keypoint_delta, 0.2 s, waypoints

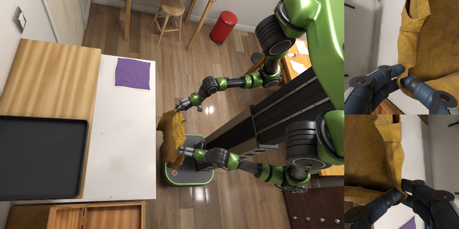R 301 1029 508, -77 55 -34, -57 -82 -2, 0, tips 0 -7 145, 12 4 147, -12 4 147. L 310 1030 259, -79 55 28, 58 82 2, 0, tips 0 5 146, 12 -5 147, -12 -6 147. Base. Camera 2041, 23 89 40, 97 -25 0

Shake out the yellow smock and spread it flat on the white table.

R502501500500501500496493500t500530480i500476486m500474485 L501501500499498499499498499t500468478i500524486m500526486 B500500500
